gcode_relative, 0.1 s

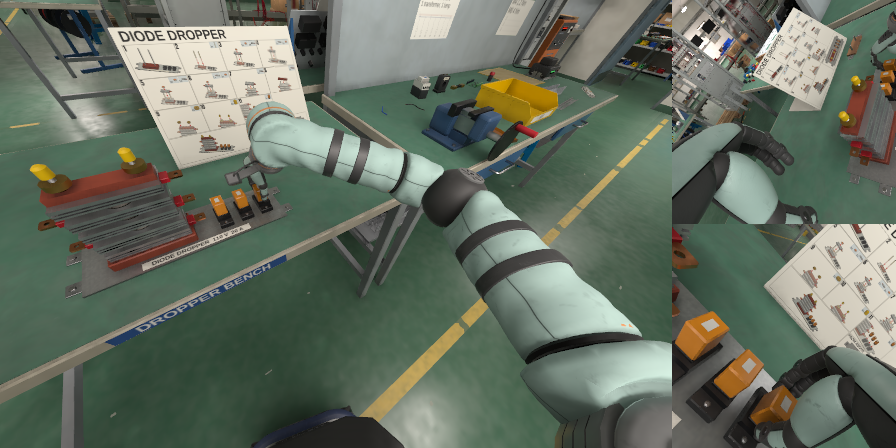R 647 -4 46, 0 0 -100, 95 31 0, 28, tips 13 19 105, 19 60 106, 4 59 106. L 466 371 321, 0 0 -100, -98 20 0, 42, tips 13 -12 104, 20 -66 105, 5 -67 105. Base. Camera 234 -26 398, 60 -26 -76, -29 -95 9

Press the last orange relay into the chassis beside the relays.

T1 G91 G1 X0.0 Y0.0 Z0.0 A0.0 B0.0 C0.0 S44.2
T1 M100 (thumb) 0.0 -1.3 0.4
T1 M100 (index) 0.5 1.3 0.4
T1 M100 (middle) 0.5 2.3 0.1
T2 G91 G1 X0.0 Y0.0 Z0.0 A0.0 B0.0 C0.0 S42.4
